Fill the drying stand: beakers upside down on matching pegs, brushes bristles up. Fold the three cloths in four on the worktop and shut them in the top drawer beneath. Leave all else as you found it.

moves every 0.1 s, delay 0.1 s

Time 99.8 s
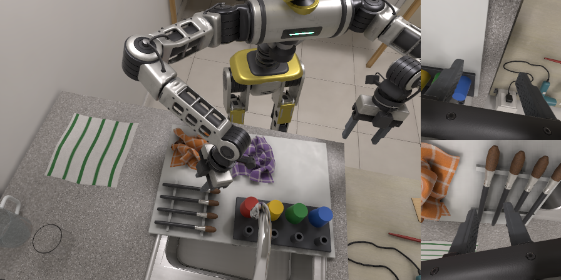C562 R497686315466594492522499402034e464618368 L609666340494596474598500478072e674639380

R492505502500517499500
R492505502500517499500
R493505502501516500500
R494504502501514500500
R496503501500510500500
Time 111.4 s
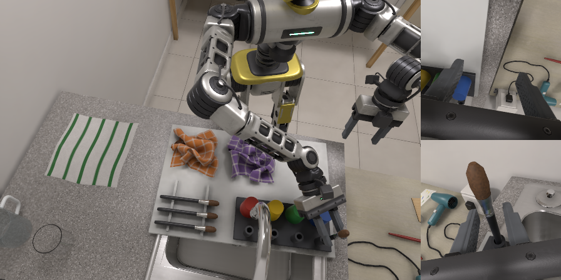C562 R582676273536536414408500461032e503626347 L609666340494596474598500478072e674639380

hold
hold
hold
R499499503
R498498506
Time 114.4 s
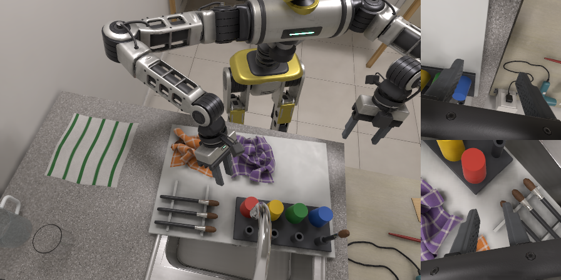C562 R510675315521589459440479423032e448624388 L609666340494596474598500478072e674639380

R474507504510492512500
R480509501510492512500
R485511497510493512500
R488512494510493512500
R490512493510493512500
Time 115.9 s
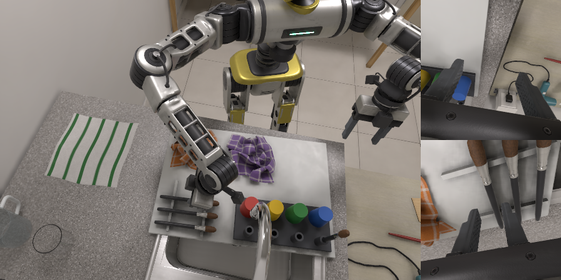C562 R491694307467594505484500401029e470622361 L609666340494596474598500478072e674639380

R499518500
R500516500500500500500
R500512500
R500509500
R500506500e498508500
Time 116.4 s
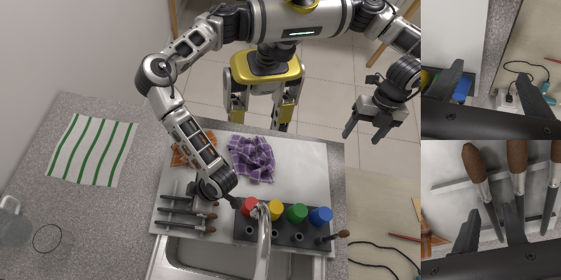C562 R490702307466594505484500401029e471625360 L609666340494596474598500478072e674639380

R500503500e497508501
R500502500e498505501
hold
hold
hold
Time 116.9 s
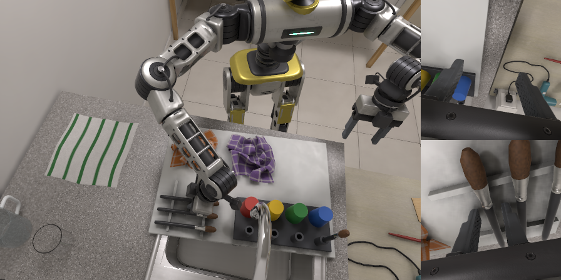C562 R490704307466594505484500401029e471627360 L609666340494596474598500478072e674639380

R500499500500500500493
hold
R500500500500500500493
hold
R500500500500500500494
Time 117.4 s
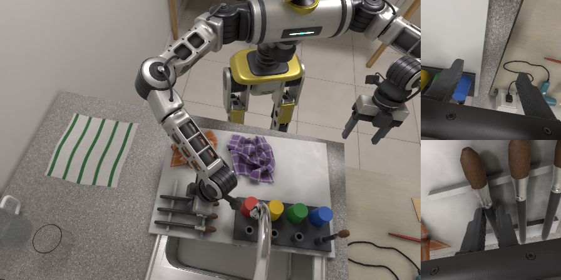C562 R490704307466594505484500401015e471627360 L609666340494596474598500478072e674639380

R500500500
R500500500500500500496
hold
hold
R500500500500500500504
hold
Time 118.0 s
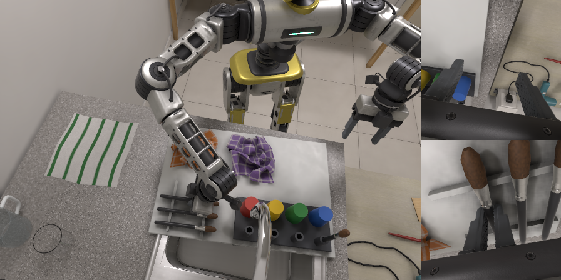C562 R490704307466594505484500401010e471627360 L609666340494596474598500478072e674639380

hold
hold
hold
hold
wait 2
R500497500
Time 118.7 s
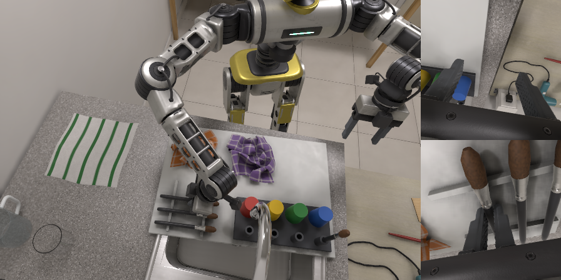C562 R490704307466594505484500401010e471627360 L609666340494596474598500478072e674639380

R500494500
R500488500
R501483500
R501480501499501499500
R501480502498502498500
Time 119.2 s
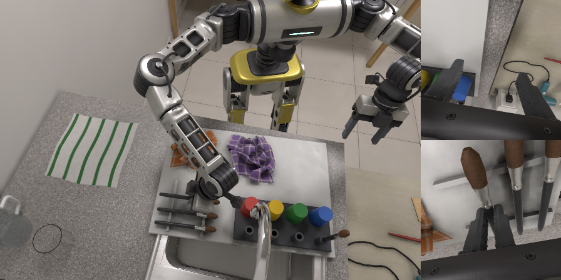C562 R491696307466594505484499401010e469625361 L609666340494596474598500478072e674639380

R502481504496504497500
R504483505493506495500
R505484506491507493500
R505486508490508492500
R505487509489509492500
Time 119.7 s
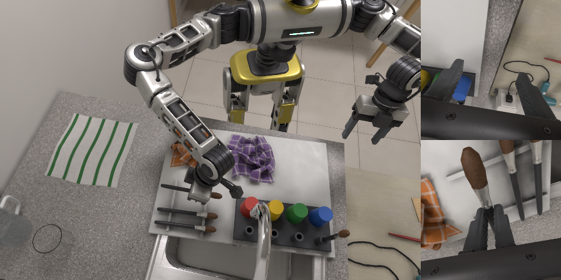C562 R493687310477597495472489405010e461622369 L609666340494596474598500478072e674639380

R506486508489510492500
R506486508489510492500
R506486507489509492500
R505487508489509492500
R505486508489509492500
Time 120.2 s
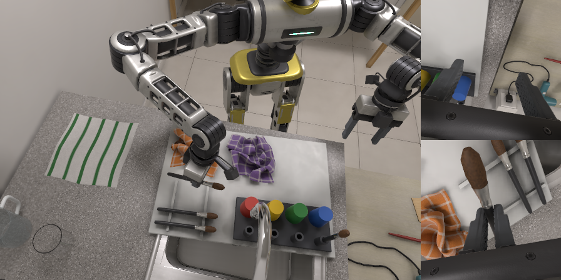C562 R495680315490597478453476415010e452624380 L609666340494597475598500478072e674639380

R505486508489509492500
R505485507489509492500
R506486506489509491500
R508486505489509491500
R513487502489509492500
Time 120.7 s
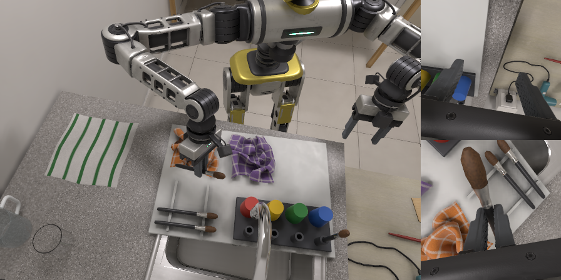C562 R498672318501591459435470430010e446628391 L609666340494597474598500478072e674639380

R518489498489509492500
R523490493489509492500
R527491490489509492500e506490489
R529492489489509492500
R529491489489509491500
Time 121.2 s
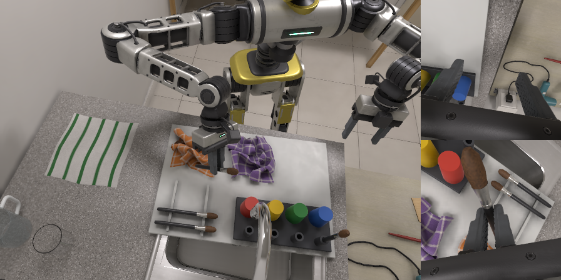C562 R511666315506581441419469449010e448625387 L609666340494597474598500478072e674639380

R529491489489509491500
R529491489489509492500
R529491489489510492500
R529491489489510491500
R528491489489509491500
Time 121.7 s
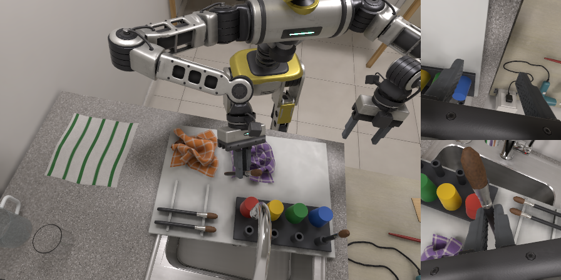C562 R528661310507566425408476470010e456621376 L609666340494596474598500478072e674639380

R528491489489509492500
R528491489489509492500e526491473
R527491488489509492500
R525493485490508493500
R524496482492507494500
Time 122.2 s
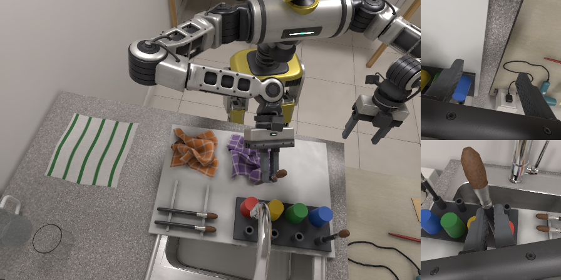C562 R543657304502550413401487490010e471618362 L609666340494596474598500478072e674639380

R522498478493505495500
R520500475494504496500
R518502474495504497500
R518502473496503497500e525503486
R518502473496503497500e526503487
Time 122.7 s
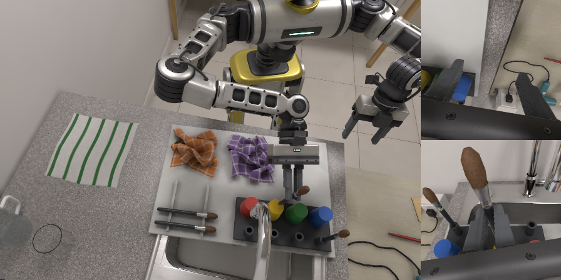C562 R554657291498541409400494499010e485620353 L609666340494596474598500478072e674639380

R518503473496503497500e524506488
R516504476496503497500e521507490
R513505479497502498500
R509507483498501499500
R506510487499501499500
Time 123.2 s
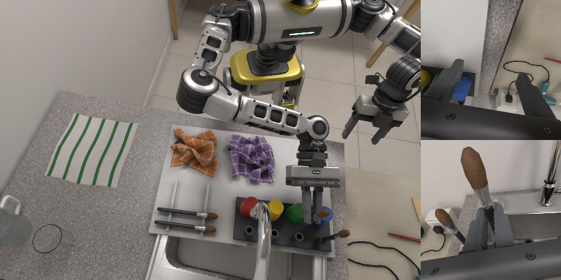C562 R563660279495536407400499504010e497624348 L609666340494596474598500478072e674639380

R504511492
R502511494
R500508496
R500505498
hold
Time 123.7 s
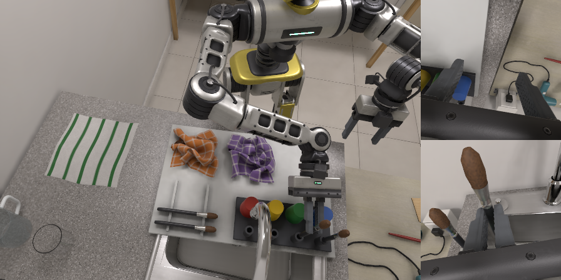C562 R564664276495536407400500505010e499627347 L609666340494596474598500478072e674639380

hold
hold
R500501500
R500502500
R500504500
R500506500
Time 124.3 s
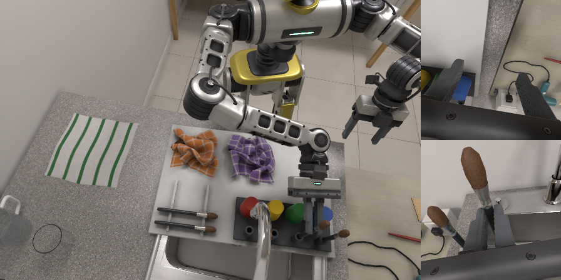C562 R564665276495536407400500505010e500628347 L609666340494596474598500478072e674639380

R500507500
R500508500
R500509500
R500510500
R500511500
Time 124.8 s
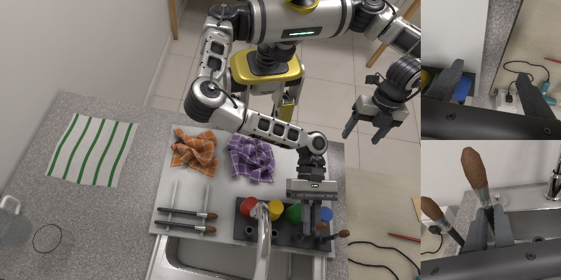C562 R564670276495536407400500505010e500630347 L609666340494596474598500478072e674639380

R500511500
R500511500
R500511500
R500510500
R500508500e501500500
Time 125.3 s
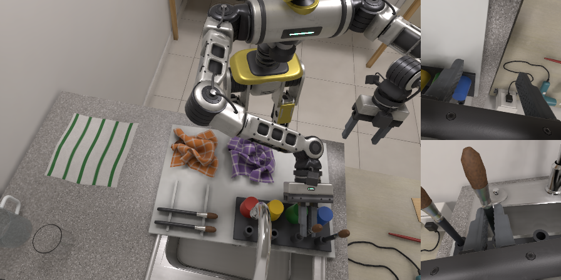C562 R564676276495536407400500505010e501634346 L609666340494596474598500478072e674639380

R500506500
R500503500
hold
hold
hold
R500500500500500500522
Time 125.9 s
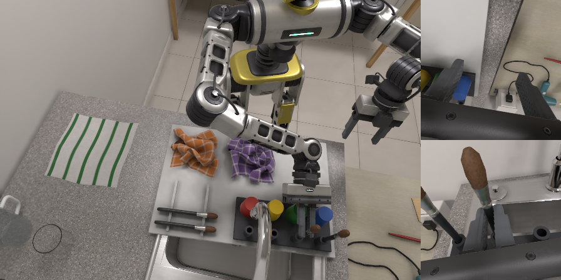C562 R564678276495536407400500505010e501634346 L609666340494596474598500478072e674639380

hold
hold
hold
hold
hold
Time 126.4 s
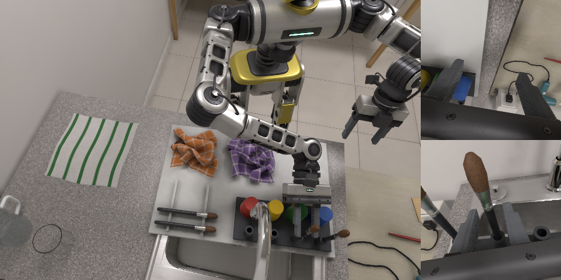C562 R564678276495536407400500505032e501634346 L609666340494596474598500478072e674639380

hold
R500499502
R500498506
R501496511
R501494515
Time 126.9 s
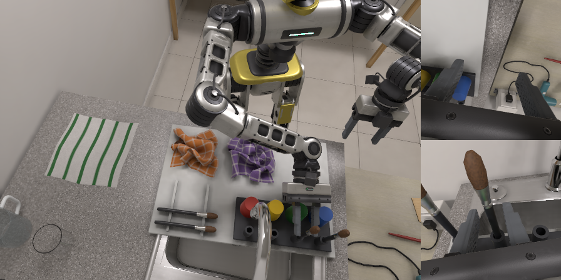C562 R564677278495536407400500505032e501633346 L609666340494596474598500478072e674639380

R500492519500499501500
R497492522501499501500
R490493524503498502500
R484493525505496503500
R478493526506495504500e472485512
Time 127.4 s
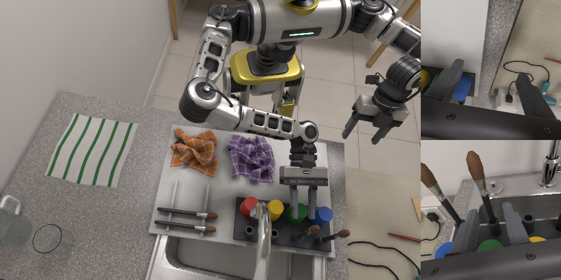C562 R561673289497538408400497502032e492629349 L609666340494596474598500478072e674639380

R475494526507494505500
R474494526508494506500
R473495526508494506500
R473496523508494506500
R473498520509493507500
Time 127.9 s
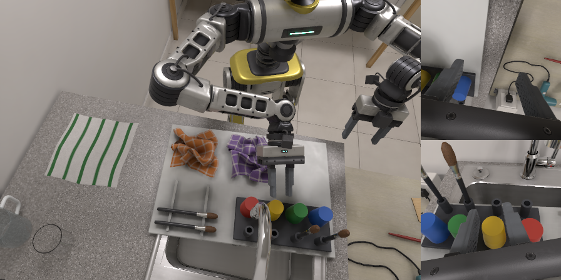C562 R546670303503550413401487489032e474623358 L609666340494596474598500478072e674639380

R474501515510492507500
R474504511511492508500e475494526
R474505508511492508500e477494526
R474505507511491508500
R474505506511491508500
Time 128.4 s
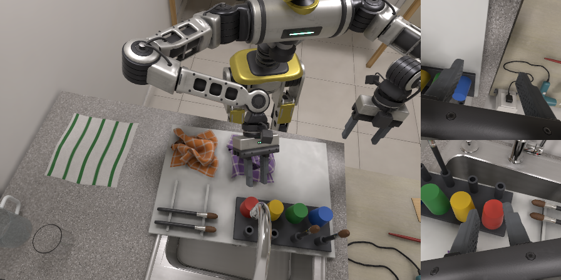C562 R532671309507565425407476471032e459621372 L609666340494597475598500478072e674639380

R474505506511491508500
R474505507511491508500
R473505507511491509500
R473505507512490509500
R473505507512491508500
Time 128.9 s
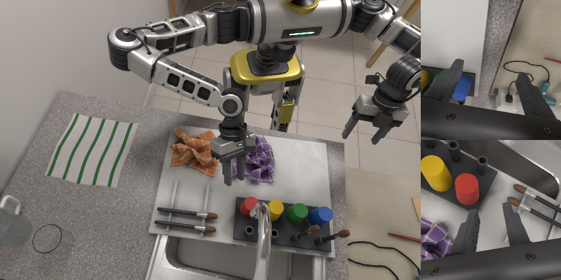C562 R517674312506580441419470451032e451623382 L609666340494596474598500478072e674639380

R473504508511491508500
R473505507511490509500
R475505505511490509500e498498505
R478506503511491508500
R483507498511491508500
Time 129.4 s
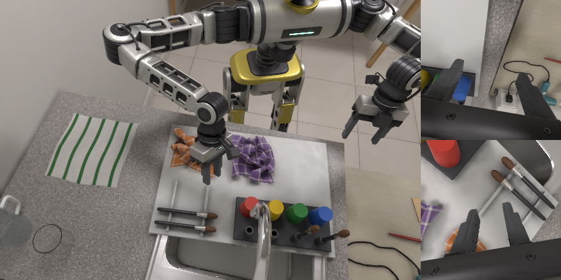C562 R503676315501591459434470431032e449623386 L609666340494596474598500478072e674639380

R486509494511491509500
R489510490511491509500
R491511488511491508500
R492511488511491508500
R492510488511491508500
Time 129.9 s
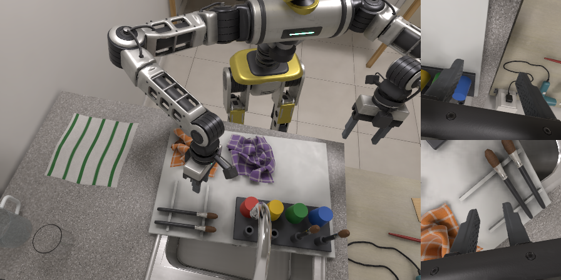C562 R496682310491597477452476416032e456620376 L609666340494596474598500478072e674639380

R492510487511491508500
R492510487511491508497
R491510487511491509497
R491510487510491509500
R492510488510491508500
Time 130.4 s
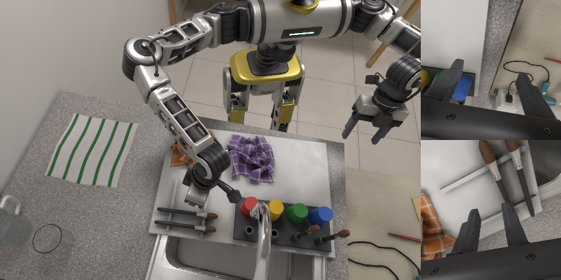C562 R492687303477597495471488405029e467619364 L609666340494596474598500478072e674639380

R492510489510491507500
R493513491508493506500
R495515493505495504500
R497517496503497503500
R499518498
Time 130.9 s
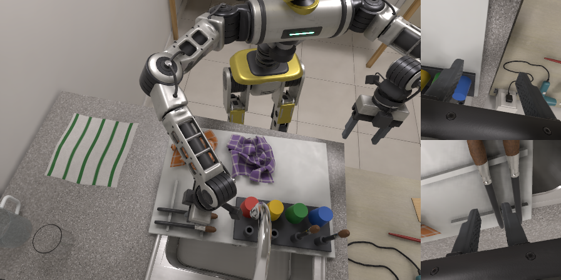C562 R489694298467594505484499401029e476623357 L609666340494596474598500478072e674639380

R500517499
R500515500e498512499
R500512500e499509499
R499509500
R501505500
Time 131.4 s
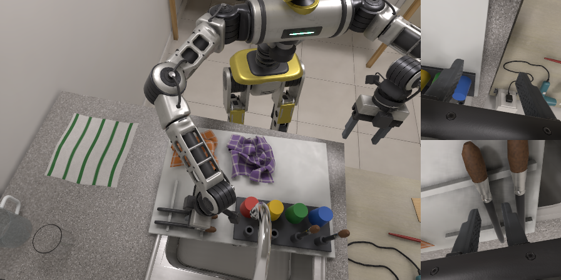C562 R489702297466594505484500401029e477628356 L609666340494596474598500478072e674639380

R500503500
R500502500
hold
R500500500
hold
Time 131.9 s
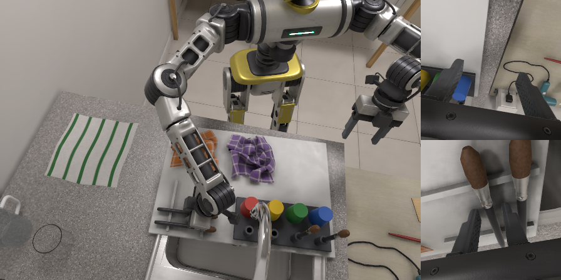C562 R489704298466594505485500401029e477628356 L609666340494596474598500478072e674639380

R500499500500500500493
hold
R500500500
R500500500500500500493
hold
R500500500500500500494
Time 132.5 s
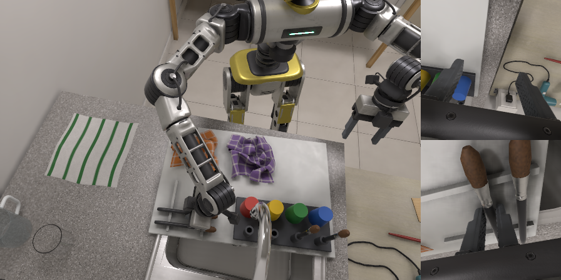C562 R489703298466594505485500401015e477628356 L609666340494596474598500478072e674639380

hold
R500500500500500500496
hold
hold
R500500500500500500504
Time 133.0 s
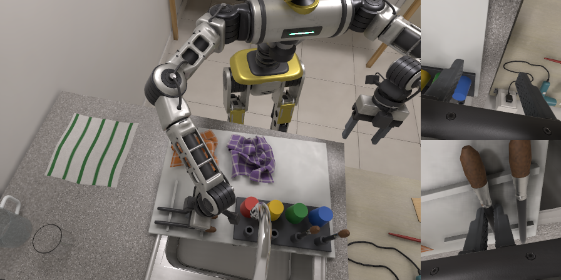C562 R489703298466594505485500401010e477628356 L609666340494596474598500478072e674639380

hold
hold
hold
hold
hold
